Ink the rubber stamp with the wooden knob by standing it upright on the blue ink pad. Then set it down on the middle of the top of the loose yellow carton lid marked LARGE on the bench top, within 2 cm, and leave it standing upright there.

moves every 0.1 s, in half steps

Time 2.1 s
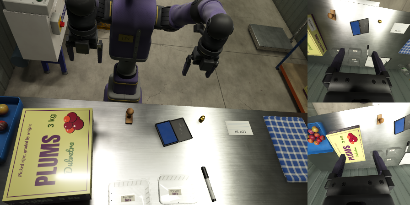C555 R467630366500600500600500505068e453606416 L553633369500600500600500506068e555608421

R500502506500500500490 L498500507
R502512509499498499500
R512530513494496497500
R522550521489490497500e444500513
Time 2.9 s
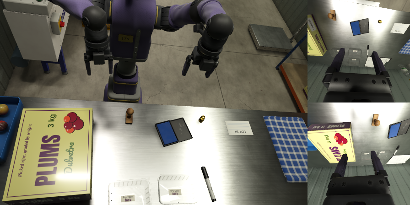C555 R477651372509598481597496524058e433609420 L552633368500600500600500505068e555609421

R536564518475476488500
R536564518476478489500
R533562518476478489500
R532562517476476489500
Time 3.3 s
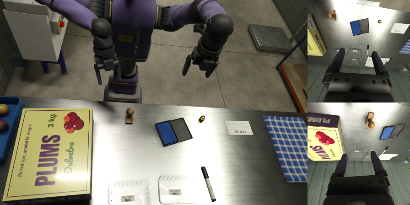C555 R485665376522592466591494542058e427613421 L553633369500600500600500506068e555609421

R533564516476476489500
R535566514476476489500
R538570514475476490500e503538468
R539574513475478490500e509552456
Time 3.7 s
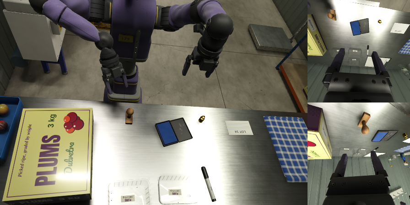C555 R493681378536582455581497558058e426619416 L552633369500600500600500506068e555609420

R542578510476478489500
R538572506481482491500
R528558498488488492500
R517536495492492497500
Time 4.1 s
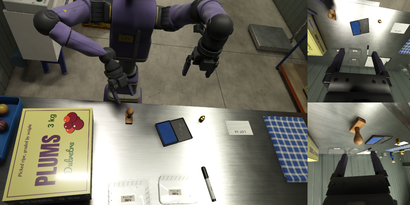C555 R500695379547573451573499568058e429633407 L553633368500600500600500506068e555608421

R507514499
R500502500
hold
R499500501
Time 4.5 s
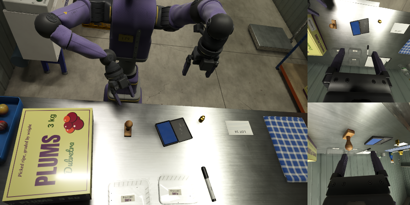C555 R501696378547573450573500569058e429635406 L553633369500600500600500506068e555608421

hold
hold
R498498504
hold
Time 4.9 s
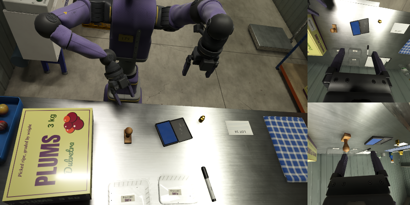C555 R501696379547573450573500569058e429635406 L553633368500600500600500506068e555608421

hold
R500500500
R501500483499502499500
R502498460499506499500
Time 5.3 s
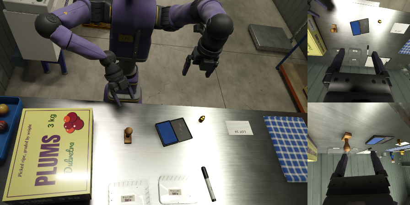C555 R501696375547573449574500568058e429636406 L552633369500600500600500506068e555608421

R501498445497508497500
R503500438495508494500
R504504434495510494500
R507510437493508495500
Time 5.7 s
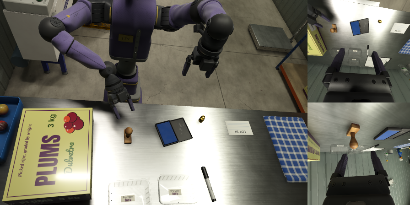C555 R502697361545570444578499563058e433637404 L552633368500600500600500506068e555608421

R512522442494504497500
R518534451499502499500
R520542463
R520544471
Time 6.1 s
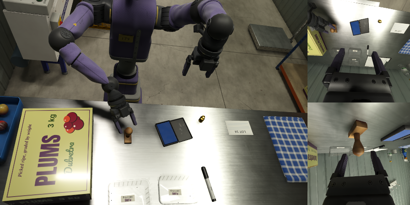C555 R506705350545569443579499562058e440644400 L553633368500600500600500506068e555608421

R515536481
R510526491
R506514497
hold
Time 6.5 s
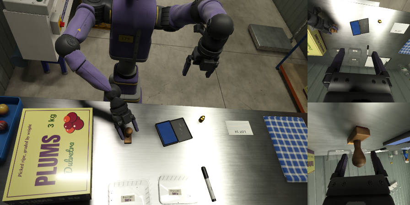C555 R508710347545568443579499562058e444649399 L553633368500600500600500506068e555608421

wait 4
R497498506
hold
hold
hold
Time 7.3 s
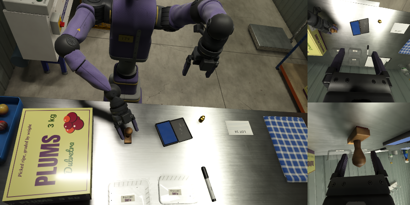C555 R508710347545568443579499562058e444649399 L553633368500600500600500506068e555608421

R500500503500500500460
R498500504500500500460
R498498504500500500460
R498498504500500500460
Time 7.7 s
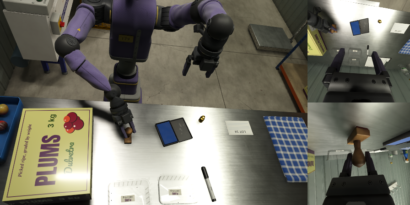C555 R508710347545568443579499562030e444649399 L553633368500600500600500506068e555608421

R498498504500500500469
hold
R501488504
R507470505
R524452508500496500500
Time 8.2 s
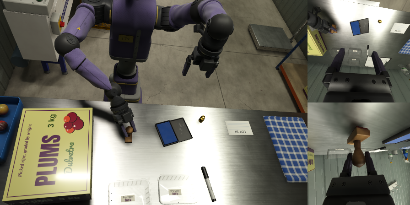C555 R508708347545569443579499562030e445646399 L553633368500600500600500506068e555608421

R548442513500490500500
R569444518500486500500
R585458522500482500500
R594472522497478500500
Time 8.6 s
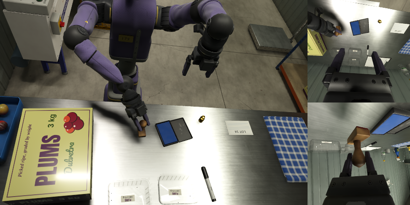C555 R523696350551569448572499569030e455637398 L553633369500600500600500506068e555608421

R597486522499478499500e579506500
R595500524499480499500e576522503
R590514523499484499500e573540506
R568526521500488500500e561546507
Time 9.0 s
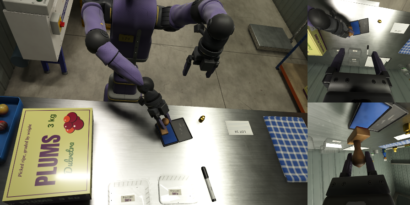C555 R545696354558569456561500579030e472640399 L553633368500600500600500506068e555608421

R542534516500492500500e541550506
R518530511
R501516507
hold
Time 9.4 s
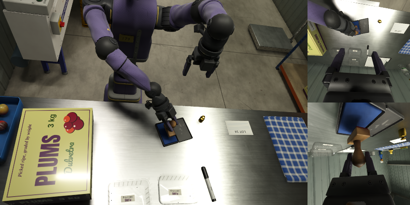C555 R552702355559569458558500581030e478647400 L553633368500600500600500506068e555608421

hold
hold
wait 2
R494498508
R491498508
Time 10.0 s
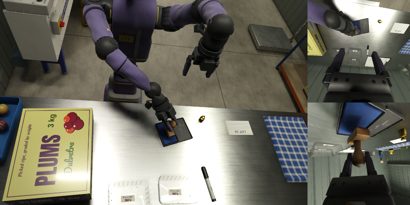C555 R552702356559569458558500581030e478646400 L553633368500600500600500506068e555608421

hold
R495498507
hold
R495500507
R495506507
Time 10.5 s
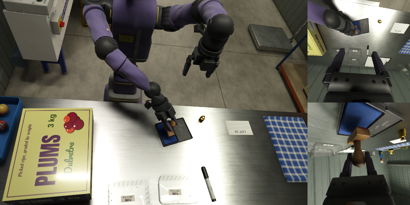C555 R551702356559569458558500581030e477646400 L553633368500600500600500506068e555608421

R495514507
R497518508
R497516508
R497512506e497528500
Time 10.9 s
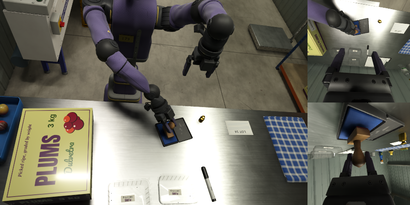C555 R552706356559569458558500581030e478649401 L553633368500600500600500506068e555608421

R495510507
hold
hold
hold
R497500506500500500532
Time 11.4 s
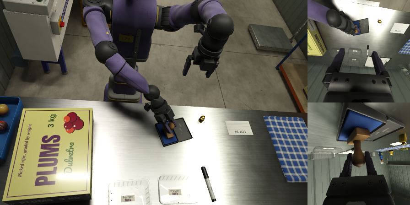C555 R552707356559568458558500581030e477651400 L553633369500600500600500506068e555608421

hold
R497498506499500499500
hold
R495498507
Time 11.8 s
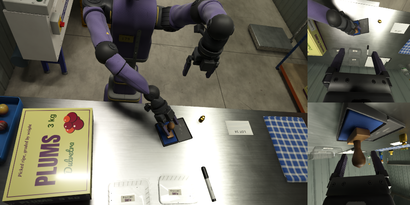C555 R552707356560568458558500581062e477652400 L553633368500600500600500506068e555609421

hold
hold
hold
hold
R495498507500500500460
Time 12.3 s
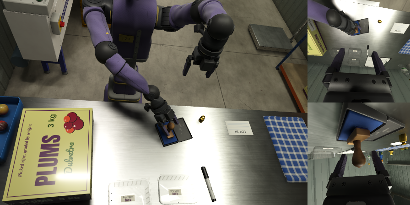C555 R552707356560568458558500581062e477652400 L553633368500600500600500506068e555608421

R495498507500500500460
R495498507500500500460
R495498507500500500460
R495498507500500500469
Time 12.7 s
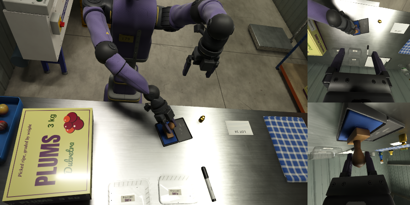C555 R552707356560568458558500581030e477651400 L553633368500600500600500506068e555608421

hold
R494486505
R491464505
R477444502500504500500
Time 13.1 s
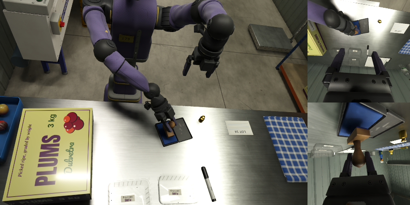C555 R551702355559568457558500581030e476649400 L553633368500600500600500506068e555608421

R461428496500506500500
R440426488500510500500
R424432480499516499500
R413444477499522499500
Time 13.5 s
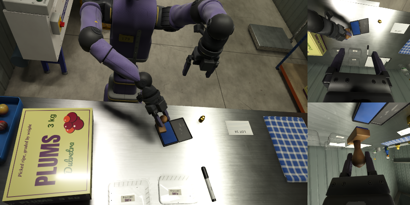C555 R537686351555568451566500575030e465637399 L553633368500600500600500505068e555608421

R408454474500524500500
R402462471501526501500
R399468470500526500500
R398474469500528500500
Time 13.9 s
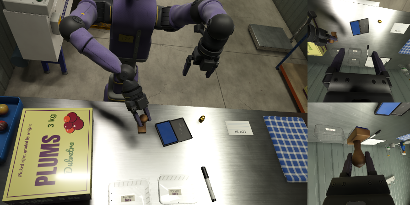C555 R516678344545568442579500561030e450630401 L553633368500600500600500506068e555608421

R395480469500530500500
R395484469500532500500e458490514
R395486469500532500500
R395488469500530500500
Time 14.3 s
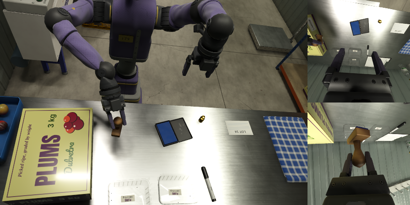C555 R493675336531568433591499541030e439628404 L553633368500600500600500506068e555608421

R394492470500530503500
R394494470500530503500
R395498469500528500500
R396502470500526500500
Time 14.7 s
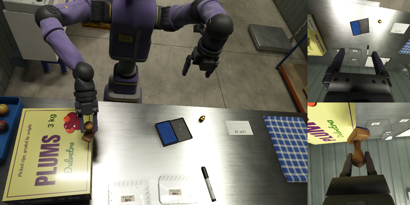C555 R470674329516568429598499521030e431629408 L552633368500600500600500506068e555608421

R396504470499524501500
R398508472499520501500
R403514475500516500500
R420520478500512500500
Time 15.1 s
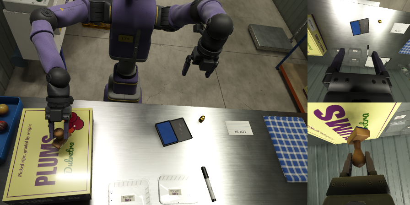C555 R448677322506568427600499507030e425633409 L552633368500600500600500506068e555608421

R443526485
R469522493499502501500
R489510502
R500500506
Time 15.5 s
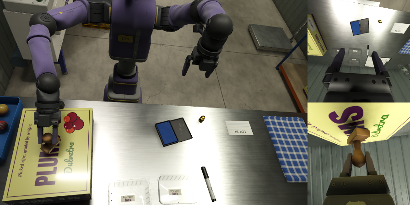C555 R442680320504568427600500505030e424637409 L552633368500600500600500506068e555608421

hold
hold
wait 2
R506498503
R508498503
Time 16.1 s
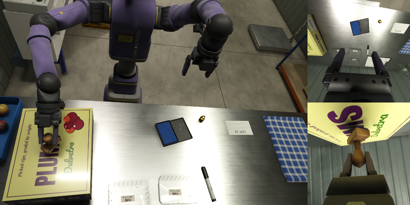C555 R442680320504568427600499505030e425637409 L552633368500600500600500506068e555608421

hold
hold
R503498506
R503506506
R503512506
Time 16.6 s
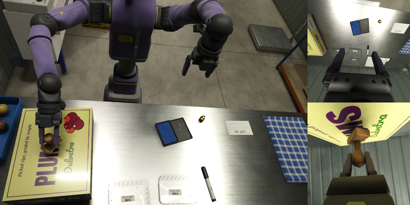C555 R443681320504568427600500505030e425638408 L552633368500600500600500506068e555608421

R503516506
R504516504
R504514504
R503510506
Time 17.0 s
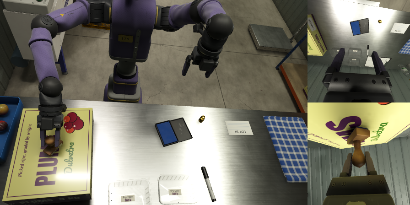C555 R443685319504568427600500505030e425639408 L552633368500600500600500506068e555608421

hold
hold
hold
hold
R501498504500500500538
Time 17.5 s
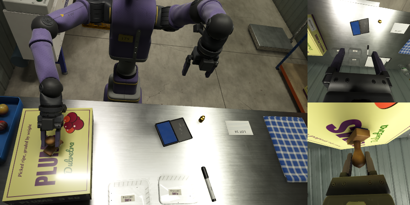C555 R443685320504568427600500505030e425640408 L552633368500600500600500506068e555608421

hold
hold
hold
hold
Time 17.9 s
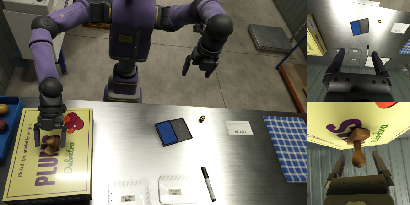C555 R443685319504568427600499505068e425640408 L552633368500600500600500506068e555608421

hold
R501490513
R500472524
R500452535
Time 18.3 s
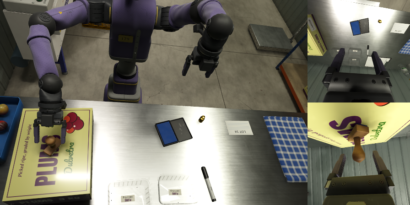C555 R443683321504568427600500505068e423638409 L552633368500600500600500506068e555608421

R500436544
R500426547
R500422547
R501430540
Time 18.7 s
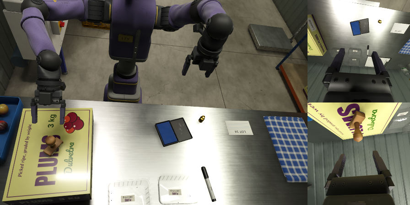C555 R442665332504568427600499505068e417631417 L552633369500600500600500506068e555608421

R502444531
R502464520
R501484510
hold
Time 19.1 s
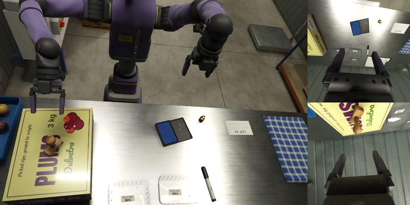C555 R442659335504568427600499505068e415628421 L552633368500600500600500506068e555609421

hold
hold
hold
hold
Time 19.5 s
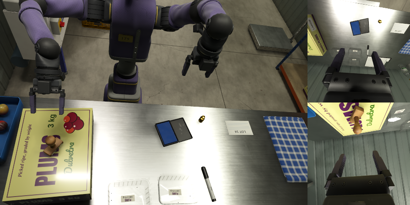C555 R442659335504568427600499505068e415628421 L552633368500600500600500506068e555608421

hold
hold
hold
hold
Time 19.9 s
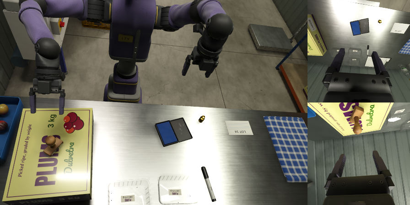C555 R442659335504568427600499505068e415628421 L552633368500600500600500506068e555608421

done
